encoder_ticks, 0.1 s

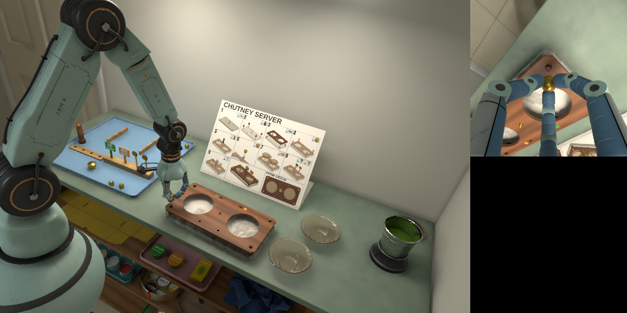R joints 19 23 129 4 23 -38, 346 -120 92, 0 0 -100, 96 26 0, 13, tips 0 -15 146, 13 7 146, -12 7 146. Torso joints 308. Base. Camera -316 -653 831, 74 36 -56, 48 -88 7
2259,2313,3515,2097,2308,1618,13,0,-15,146,13,7,146,-12,7,146,308,0,0,2048

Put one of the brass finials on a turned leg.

2258,2312,3515,2095,2308,1620,1,0,-4,141,0,-1,138,0,0,139,308,0,0,2048
